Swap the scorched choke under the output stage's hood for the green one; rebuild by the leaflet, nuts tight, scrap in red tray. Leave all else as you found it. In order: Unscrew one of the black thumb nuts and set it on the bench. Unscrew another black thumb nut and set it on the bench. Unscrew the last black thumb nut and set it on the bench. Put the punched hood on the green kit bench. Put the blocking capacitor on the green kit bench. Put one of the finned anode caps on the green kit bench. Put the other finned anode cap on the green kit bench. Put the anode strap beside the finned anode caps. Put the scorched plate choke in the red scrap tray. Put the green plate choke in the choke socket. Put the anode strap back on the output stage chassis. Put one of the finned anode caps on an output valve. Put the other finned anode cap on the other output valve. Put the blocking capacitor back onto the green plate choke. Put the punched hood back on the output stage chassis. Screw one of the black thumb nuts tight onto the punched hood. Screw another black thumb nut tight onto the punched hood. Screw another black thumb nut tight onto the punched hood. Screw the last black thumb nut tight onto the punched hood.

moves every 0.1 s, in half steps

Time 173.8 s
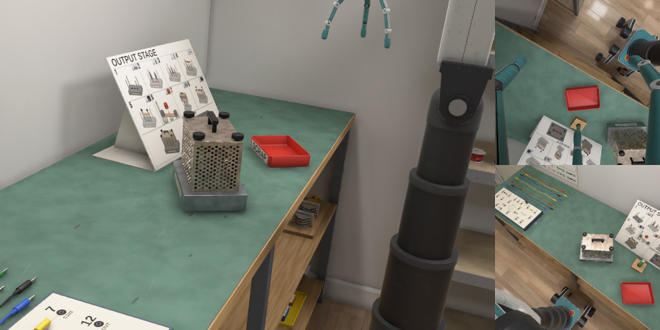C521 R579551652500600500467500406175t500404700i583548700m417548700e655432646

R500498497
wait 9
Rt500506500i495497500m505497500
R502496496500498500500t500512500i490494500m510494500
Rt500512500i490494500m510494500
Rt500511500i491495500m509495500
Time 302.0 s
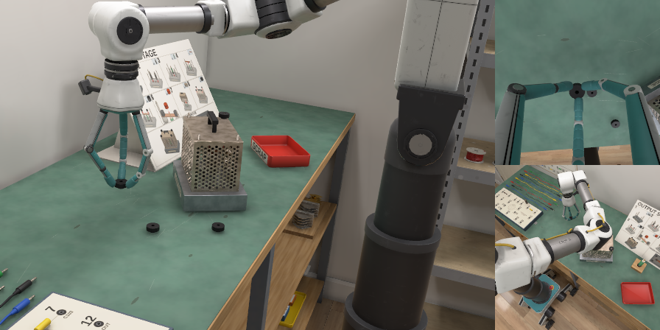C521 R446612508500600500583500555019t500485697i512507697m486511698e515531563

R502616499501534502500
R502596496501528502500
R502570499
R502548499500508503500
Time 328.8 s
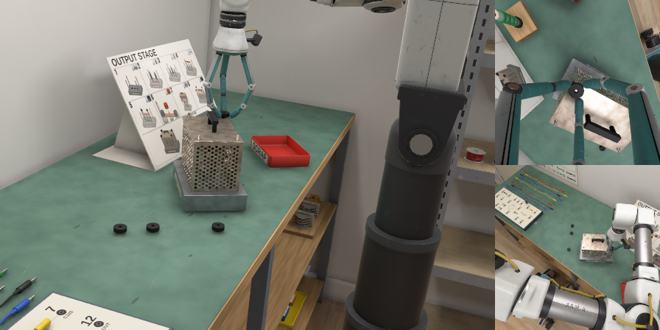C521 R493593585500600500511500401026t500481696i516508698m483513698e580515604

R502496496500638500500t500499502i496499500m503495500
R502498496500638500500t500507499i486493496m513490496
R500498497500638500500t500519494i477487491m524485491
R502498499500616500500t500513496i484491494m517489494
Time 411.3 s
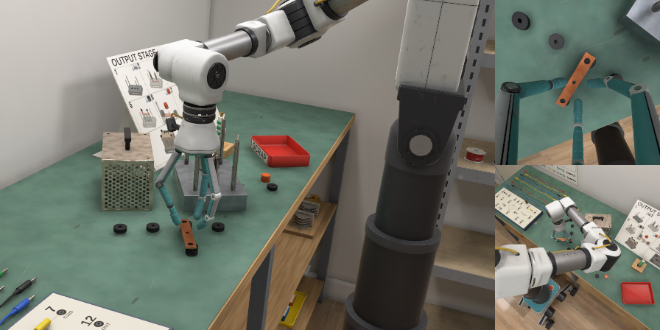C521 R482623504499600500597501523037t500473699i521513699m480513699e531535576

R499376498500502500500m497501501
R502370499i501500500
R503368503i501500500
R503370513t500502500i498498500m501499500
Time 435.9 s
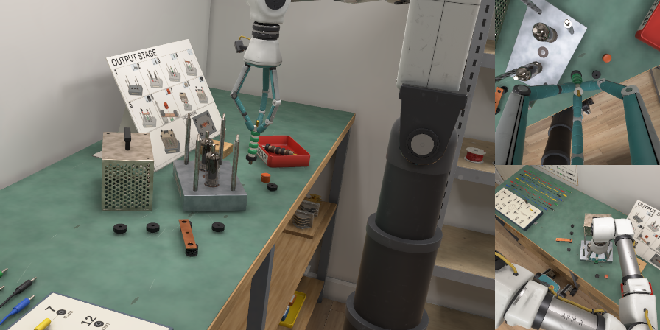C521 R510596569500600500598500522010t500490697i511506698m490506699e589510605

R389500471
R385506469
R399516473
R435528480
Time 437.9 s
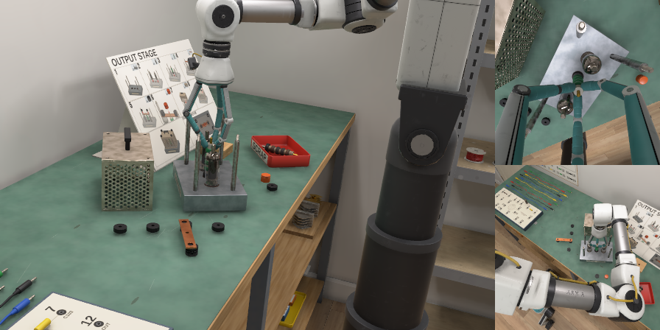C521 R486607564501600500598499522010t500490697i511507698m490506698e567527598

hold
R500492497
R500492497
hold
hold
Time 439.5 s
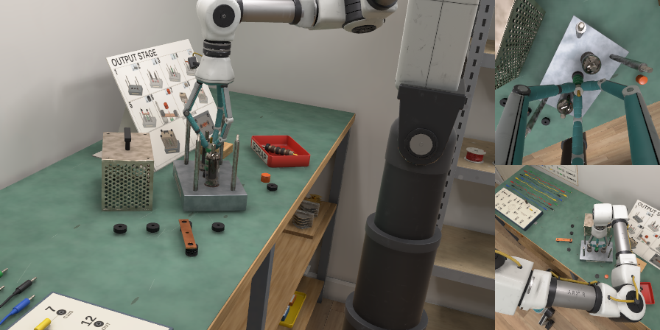C521 R486606564500600500598500522011t500490697i511507698m489507698e568527598

Rt500499500i501501500m499501500
R500496497500496500500t500498500i502501500m498501500
R502494499500496500500t500498500i502501500m498501500
R502476499t500497500i503501500m497502500
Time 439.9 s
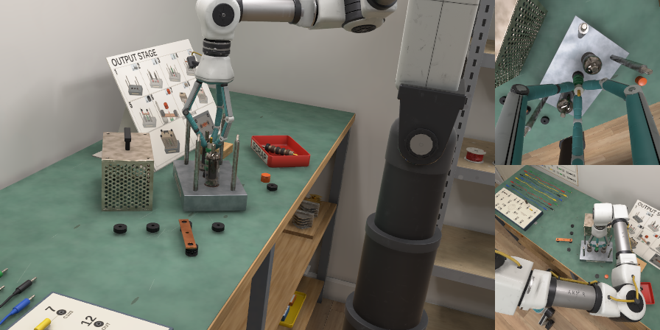C521 R486606564500600500597500524017t500487698i514508698m487508698e567526598

R502454499501500502500t500496500i502501500m497502500
R502422496501504502500t500495501i502501500m497502500
R501402489500506500500t500494502i503502501m496502501
R500408462t500492502i506503501m494503501
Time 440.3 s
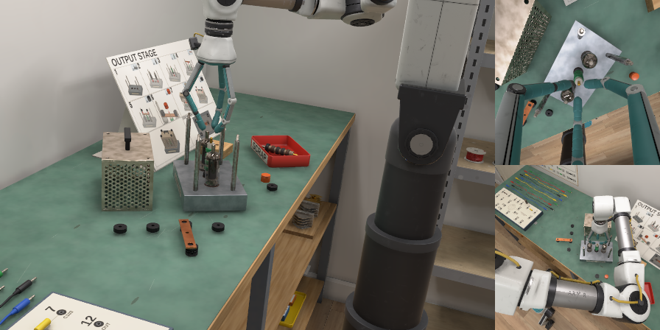C521 R486593563500600500597500522027t500481699i517510699m483511699e567523599

R496430428t500493501
R494460394
R493480377
R493492370i501501500
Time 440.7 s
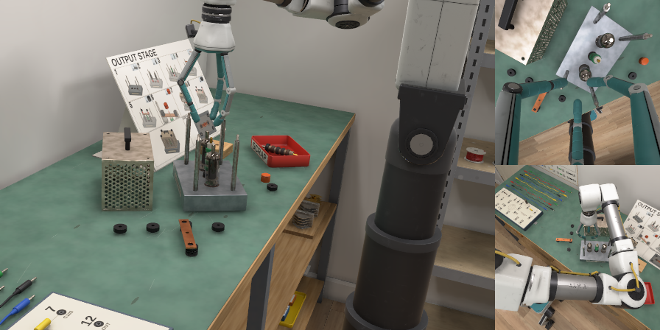C521 R485586547500600500598500522037t500475700i521512699m479513699e559525597

R494498369
R494498369e422520457
R493498370e418510456
R493500370e414496457
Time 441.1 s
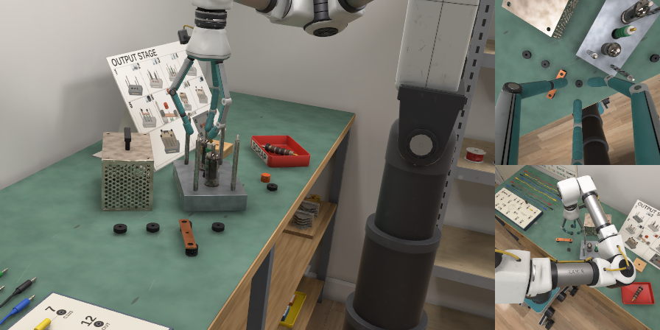C521 R483587525500600500598500522037t500475700i522513699m479513699e545529589

R494510371e419504447
R495534386
R497564404
R500594436
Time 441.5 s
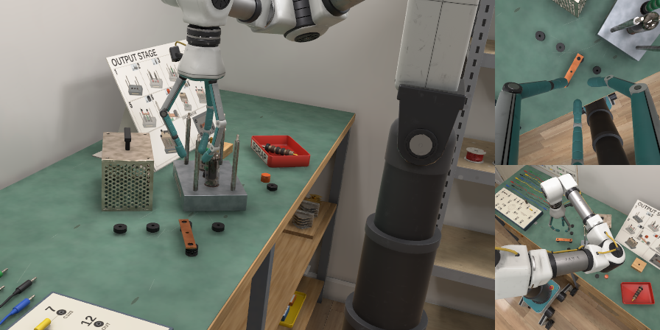C521 R482594506501600500598499522038t500475700i522513699m479513699e532532579

R500612464
R502618486
R502614496
R503596497
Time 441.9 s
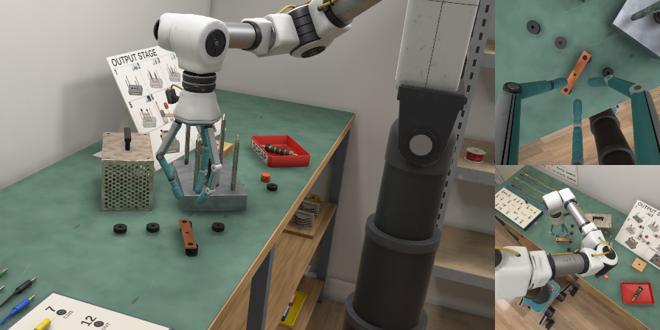C521 R482613504501600500598499522038t500475700i522513699m479513699e534540575

R503574497
R502542499
hold
hold
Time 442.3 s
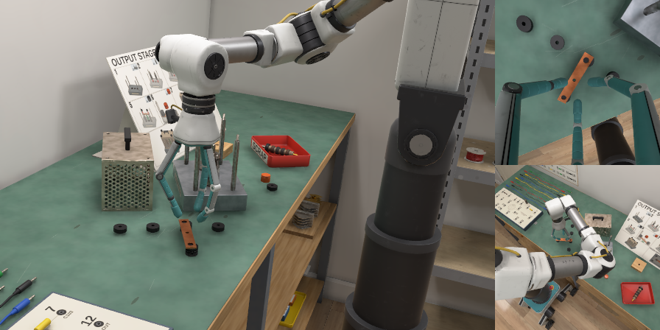C521 R482621504500600500598500522038t500475700i522513699m479513699e536543573

hold
hold
R496512495500502500500
R493526495500504500500
R495538494
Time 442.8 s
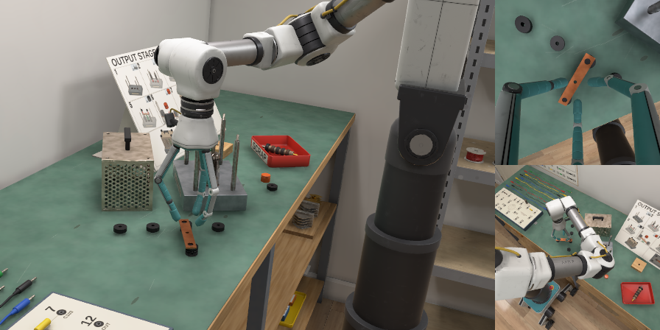C521 R481623504500600500598500521038t500475700i522513699m479513699e537544573

R498542494501504502500
R500542497
R502536499t500503500i498499500m502498500
R502524499500498500500t500505500i496498500m504497500
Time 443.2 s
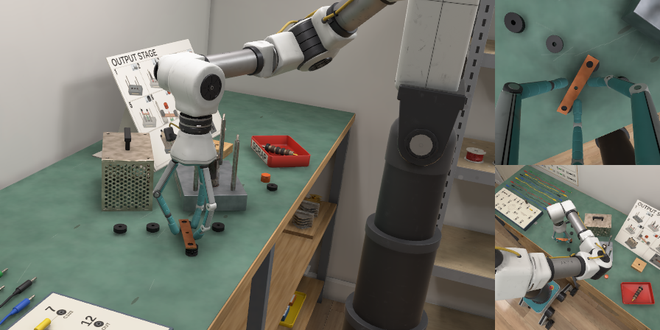C521 R481630503500600500598500519035t500476700i521512699m479512699e537546571

R500510497t500505500
R500502497500496500500t500505500i496498500m504498500
Rt500501500i496497500m503498500
Rt500504498i495497498m505497498
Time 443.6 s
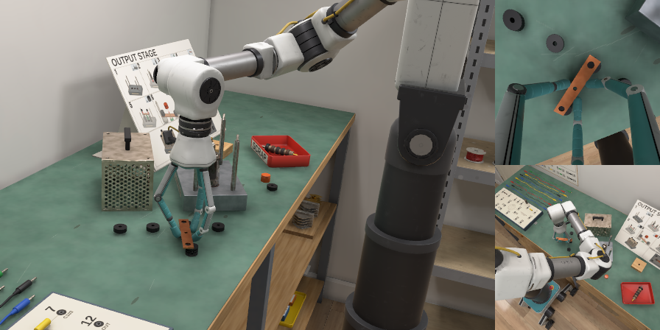C521 R481631503500600500598500521027t500480700i517511700m483510700e537546571

Rt500508497i491494496m509494496
Rt500511497i491493496m510493496
Rt500511497
R502498499i496494499m505493498
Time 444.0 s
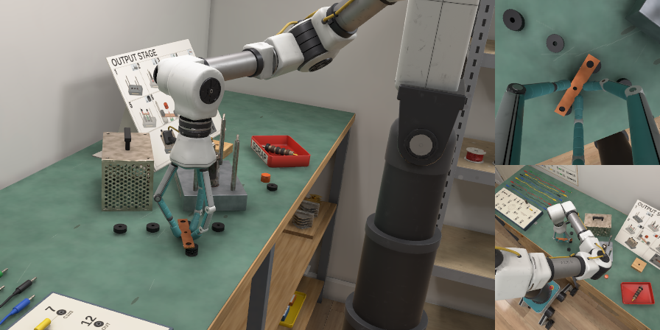C521 R481631503500600500598500521020t500481699i512509697m488509698e537546571

Rt500509497i497494499m503492498
Ri497493499m503491498
R500494497
R500474497
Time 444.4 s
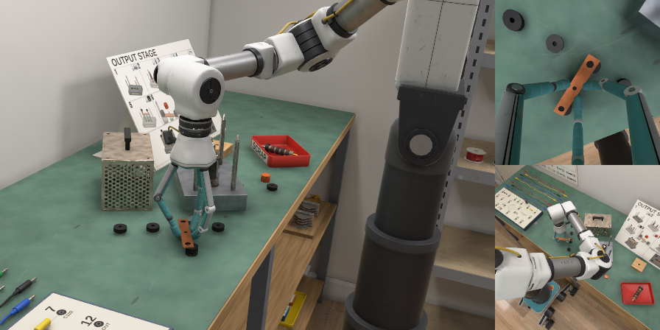C521 R481631503500600500598500521020t500480699i512509698m488508698e537546571

R500448497t500510497i498493498m503492498
R502416499
R500390497
R500374497t500511497i499493499m502492498
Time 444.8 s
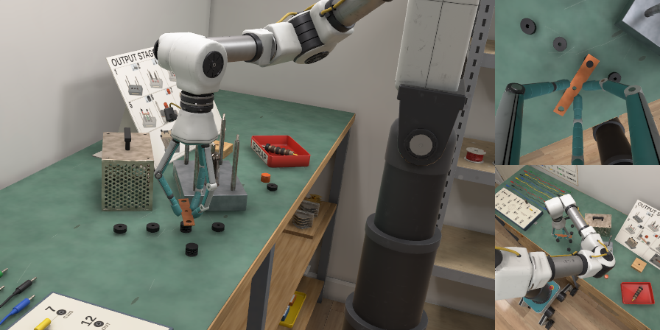C521 R480617504500600500598500521020t500480699i513508698m488508698e536543573

R500370497
R503370503
R503372513
R507388543
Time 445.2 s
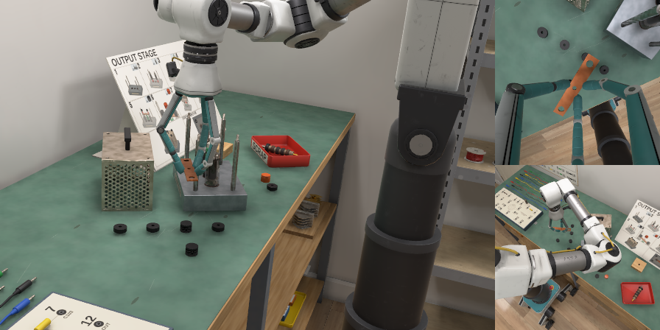C521 R481596505499600500598501521021t500480699i513508698m487508698e532535576

R511410574
R513444605i500492499m501492499
R514470622
R515488630
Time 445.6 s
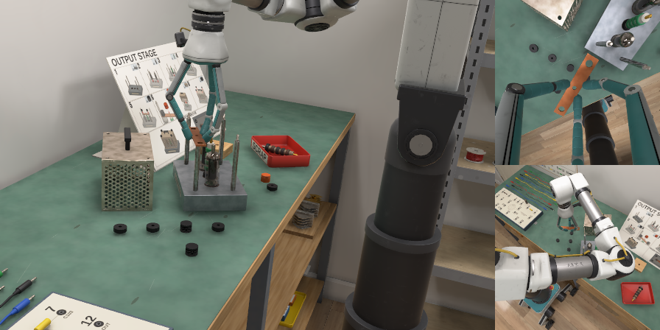C521 R483587523500600500598500521021t500480699i514508698m487508698e539527587

R516494631i492496497m508495497
R516498631
R516498631
R513498628
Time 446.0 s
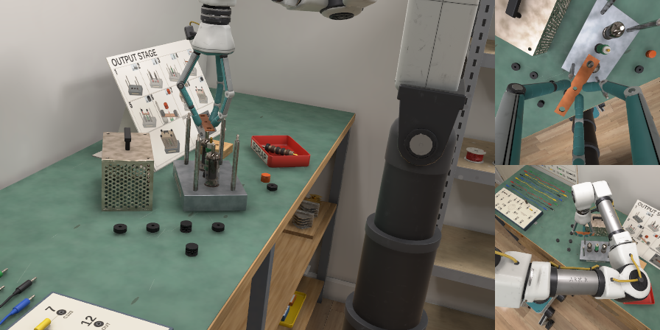C521 R485587545500600500598500521019t500481699i511510698m490509698e554520597

R512496624i496493498m505493498
R510496602
R509496578
R507498543
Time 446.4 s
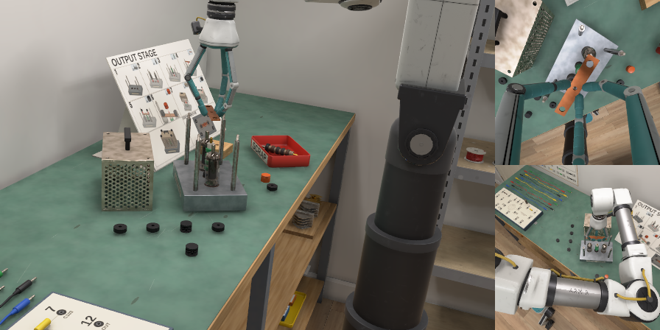C521 R487586563500600500598500521018t500481699i511509698m490509698e565515602

hold
R503498503
hold
hold
hold
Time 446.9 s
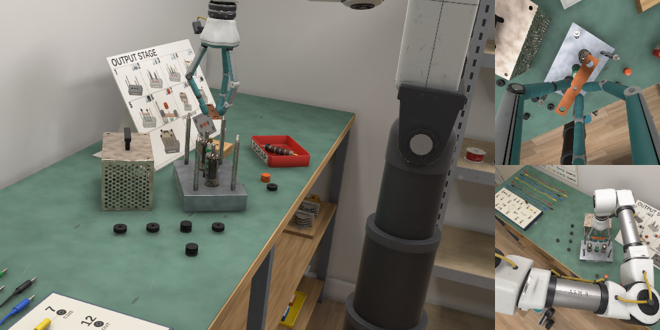C521 R487586564500600500598500521018t500481699i511509698m490509698e567514603

R502514496
R502532496
R503552495i495495498
R503560497
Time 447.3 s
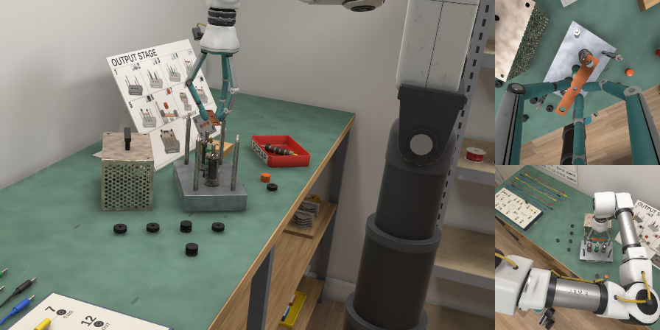C521 R487591564500600500598500521018t500481699i511509698m490509698e567515602

R503560497
R503550497
R502536496
R502528496
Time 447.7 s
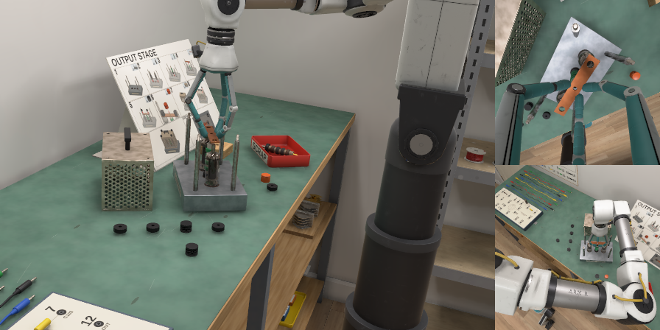C521 R488601564500600500598500521018t500481699i510510697m490509698e568519601

R502522496
R500520497i497493498
R500514497
hold
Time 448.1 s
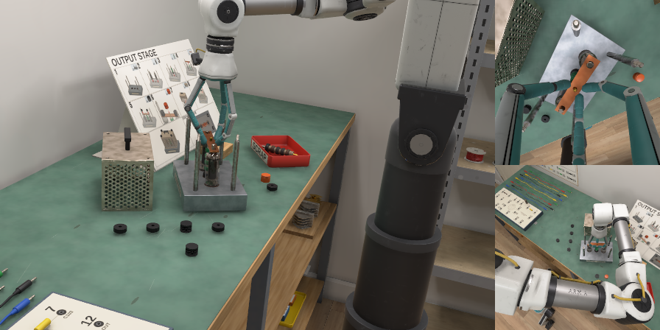C521 R488604564500600500598500521018t500481699i510509697m491509698e567520601

hold
hold
R503498497500498500500t500507498i498495499m503495498
R503498497500496500500t500502500i499498500m501498500
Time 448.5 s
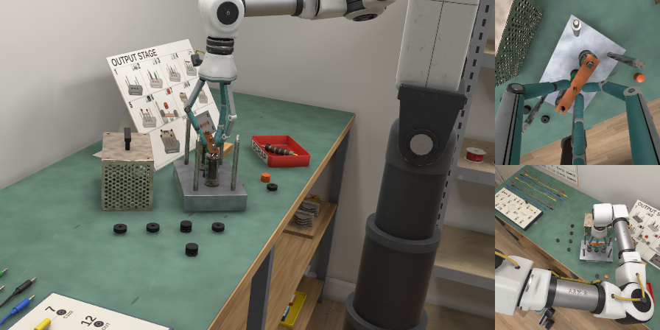C521 R487605564500600500598500522018t500481699i510509697m491509698e567520601

Rt500499500i501500500m499500500
R500496497500496500500t500499500i501501500m499501500
R500496497500496500500t500499500i502501500m498501500
R500494497t500498500i502501500m497501500
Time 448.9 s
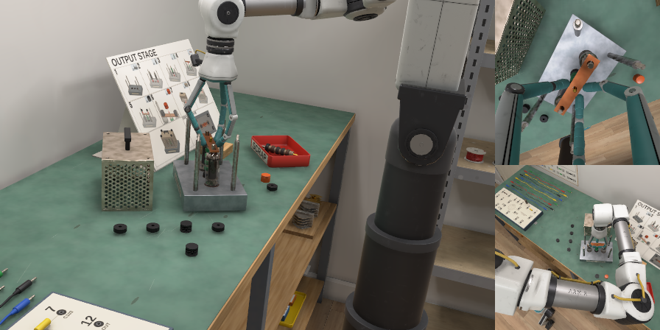C521 R488605564500600500597500524021t500479699i511511698m489510698e568520601

R500476497t500494499i507503500m493503500
R502450496t500494500i508502501m491503501
R501418494501502502500t500497500i508502501m492502501
R500400484t500502501i505500502m495500502
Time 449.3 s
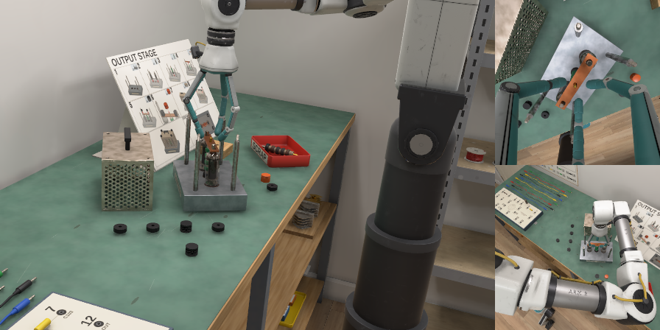C521 R488598564500600500597500524036t500473699i519513698m481513699e568518602

R492412452502496499500t500502500i498497500m502497500
R486440416502484499500t500506499i491494498m509494498
R480472385500476497500t500501500i501500500m499500500
R478488374500470500500i504502501m496502501
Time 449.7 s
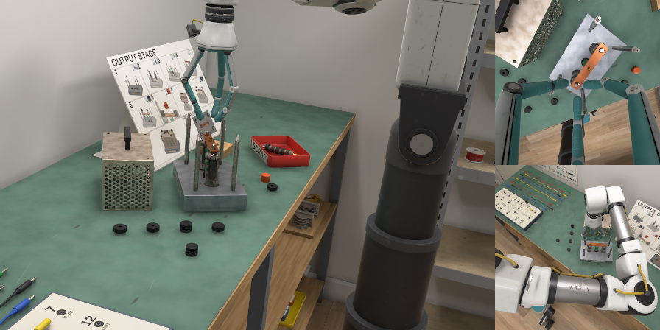C521 R485587553500600500595500531025t500478699i515509698m485509698e560517600

R479496368500468500500
R479498368500468500500
R479504368500468500500
R478514374500468500500
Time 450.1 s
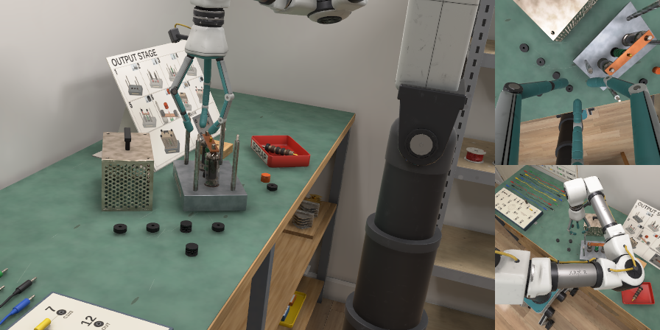C521 R481587531500600500588500548036t500476699i521512699m479512700e545523592

R482542391500470500500
R487572413500474500500
R493602444500478500500
R497616471498484501500
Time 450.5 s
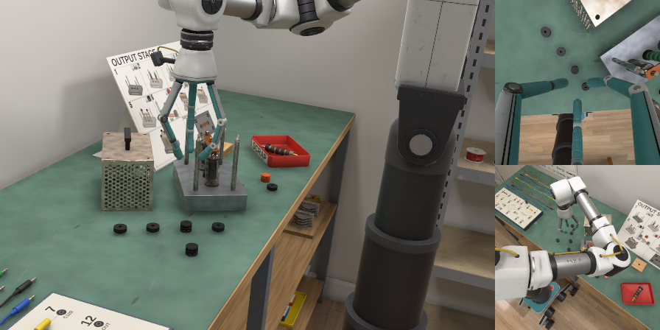C521 R478597516500600501579499561036t500476699i521512699m479512700e535530583

R501622489498488501500
R503618497498490501500
R503600497500492500500
R502574499501494502500
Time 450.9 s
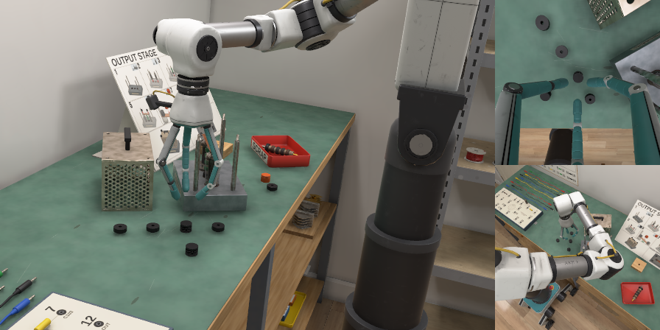C521 R478617515501600500575499566036t500476699i521512699m479512700e538537579

R500542497500496503500
hold
R502504499
hold
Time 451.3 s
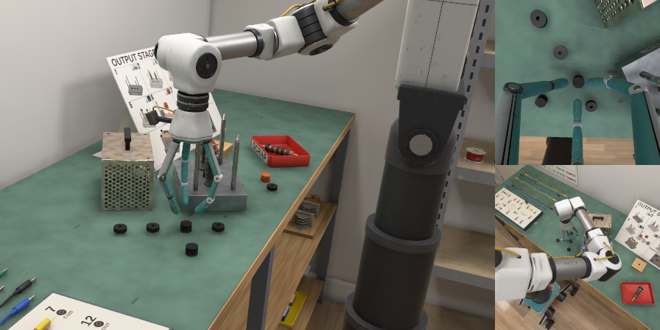C521 R478623515500600500574500568036t500476699i521512699m479512700e539539579

hold
hold
R500512497502496499500
R500526497502492499500
R499538496
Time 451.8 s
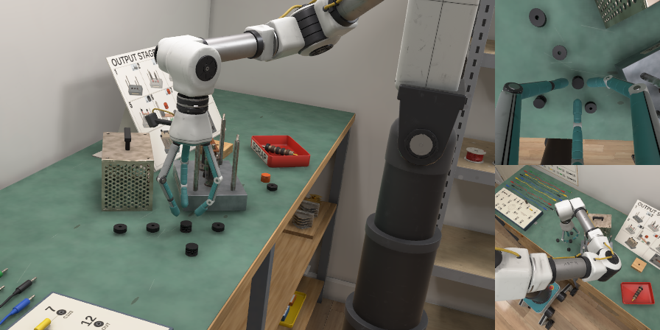C521 R478625515500600500572499569036t500476699i521512699m479512700e538539578

R499542496
R502540496
R503536497t500502500i498499500m503498500
R502524499t500508500i493496500m508496500
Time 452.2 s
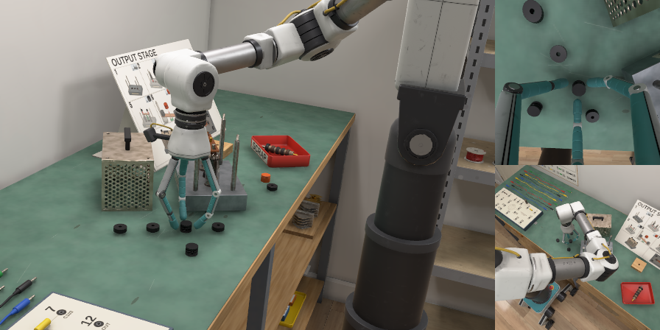C521 R478632514501600500571499570035t500476699i521512699m479512700e539542576

R502512499498502501500t500512500i490494500m511494500
R500502497498504501500t500501500i499499500m502499500
Rt500504499i494496498m506496498
R502498499501504502500t500508496i488493495m513493494
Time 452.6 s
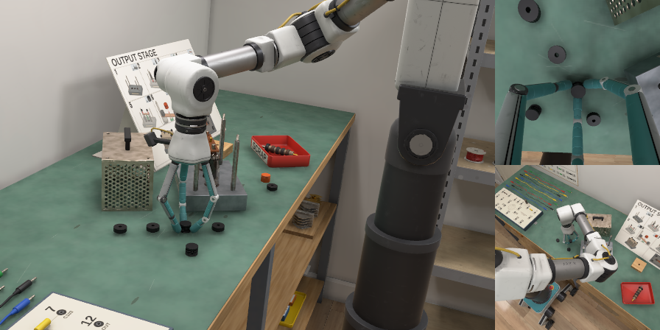C521 R478634514500600500572500569022t500483699i516509699m486508700e539542576

R502498499501504502500t500514495i483490493m517490493
Rt500512496
Rt500510497i483492494
Rm516490493
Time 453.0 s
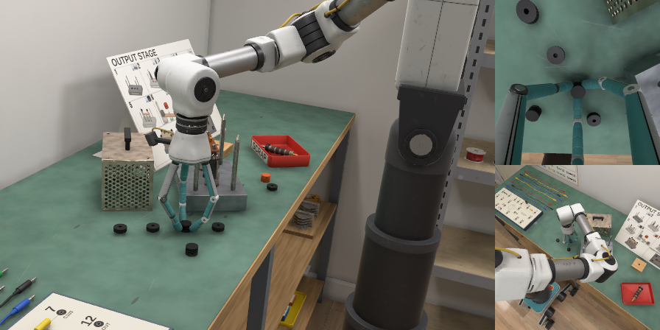C521 R478634515500600500573500568017t500486698i514506698m487508699e540542576

R500498497i484494494
hold
hold
R500472497
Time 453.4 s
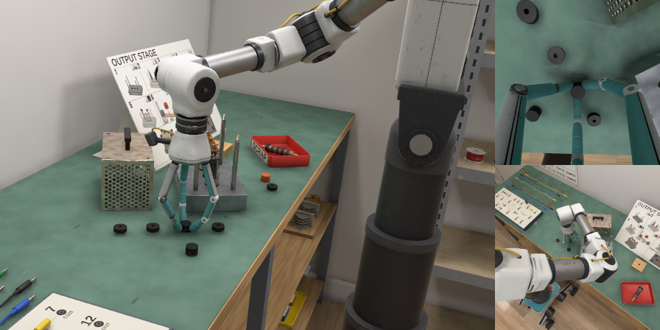C521 R478634515500600500573500568017t500485698i514506698m487508699e540543576

R500446497i484495495m517490493
R500410497
R502388499502500499500
R500374497
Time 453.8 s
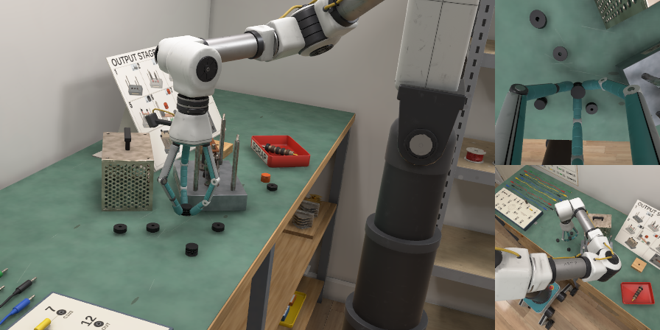C521 R478622514499600500574500568017t500486698i513507698m486508699e538538579

R502368499
R501366502
R503368507
R505382535
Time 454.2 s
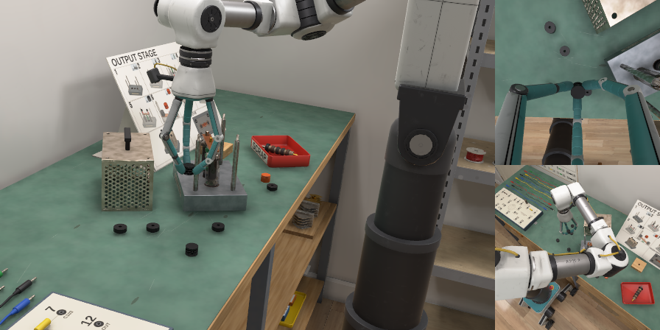C521 R478600515499600500573500568017t500486698i513507698m486507699e535530583

R507402566
R509434601
R511464619
R513484631
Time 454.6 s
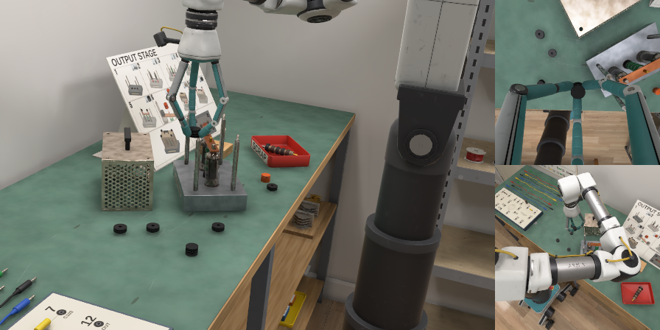C521 R479587529500600500573500568017t500486698i513507698m486507699e542522591

R511494635
R511496635
R511498635i483495494m517491493
R511498632
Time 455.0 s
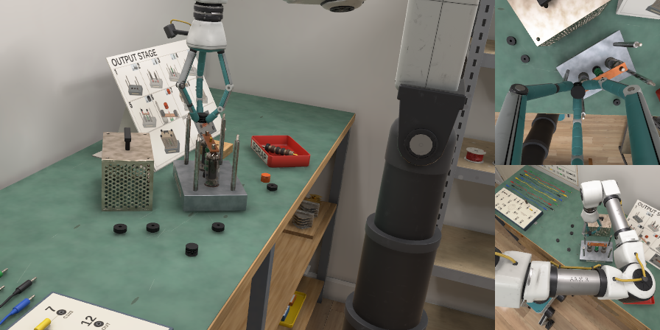C521 R481586553500600500573500568017t500486698i513508698m486507699e556516600

R512498626
R510496605
R510496579
R505496545
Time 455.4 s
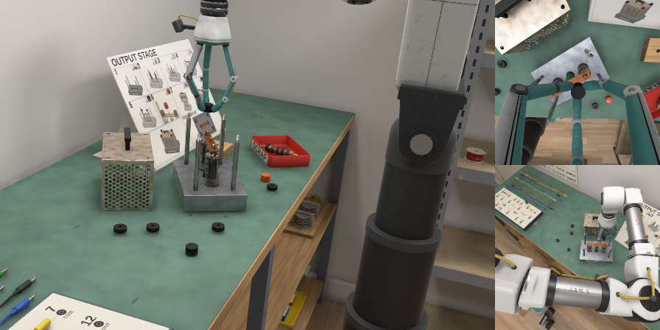C521 R483586572500600500573500568017t500486698i513509698m486508699e566511604

R502498519t500509497i484493494m518492493
hold
hold
hold
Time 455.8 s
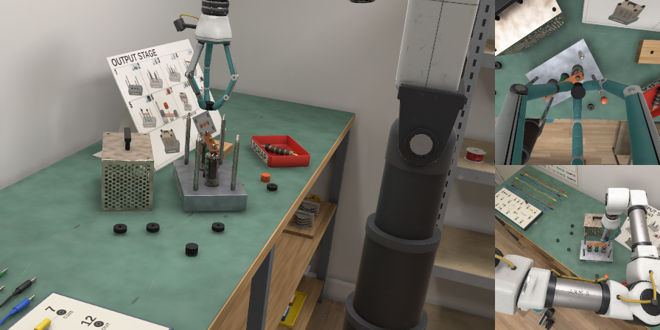C521 R483586575500600500573500568017t500486698i513508698m486508699e567510604

R503518497
R503538497
R505558496
R503560497
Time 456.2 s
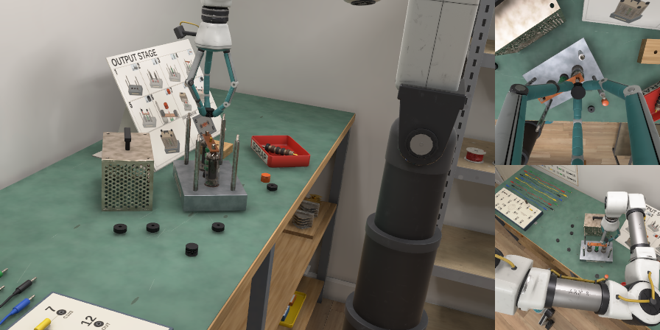C521 R483592575500600500573500568017t500486698i513508698m486508699e567512603

R503552497
R502540496
R502530496
R500524497
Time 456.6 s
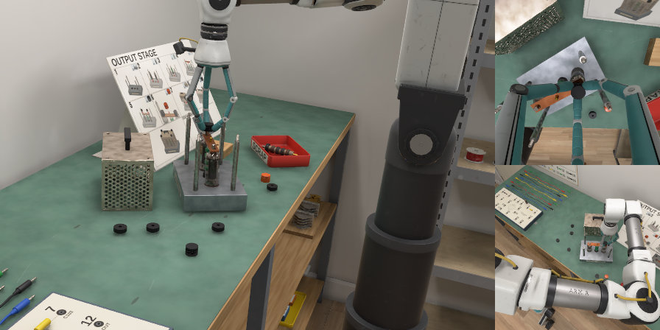C521 R483600575500600500573500568017t500486698i513508698m486508699e567515602

R502516499t499508498m519491493
hold
hold
hold
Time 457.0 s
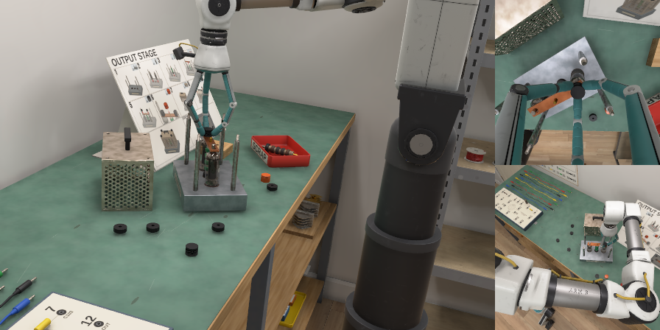C521 R483602575500600501573500568017t500485698i513508698m486508699e567516602

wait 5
Rt499508497i485495495m518491493
R500496497500502500500t500504499i493497498m509496497
R500496497500504500500t500499500i500500501m500500501
Ri501501500m499500500
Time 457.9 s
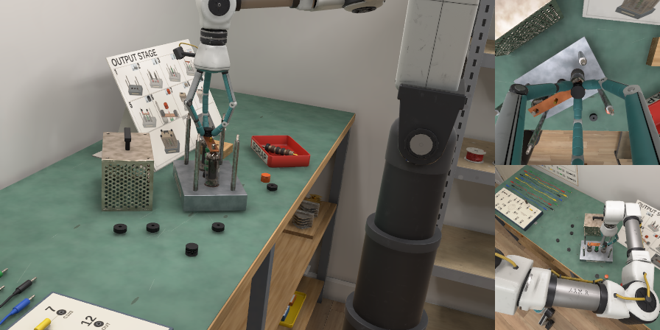C521 R483602575500600500574500567020t500484699i514508699m485509700e567516602

R502496496500504500500t500498500i501501500m499501500
R502498496500504500500t500498500i501501499m499501499
R502494496t500497500i503502500m498502500
R502474499t500494500i505503500m495503500
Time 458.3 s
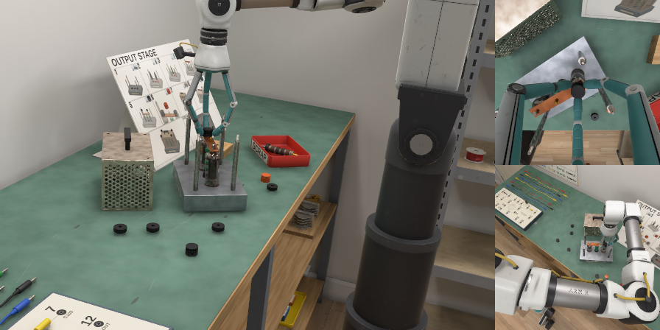C521 R483602575500600500576500565025t500481699i516510699m483510699e567516602

R502448496m495502500
R502418483t500496501i503502501
R501408463500504500500t500498501
R501428425500514500500i501501500
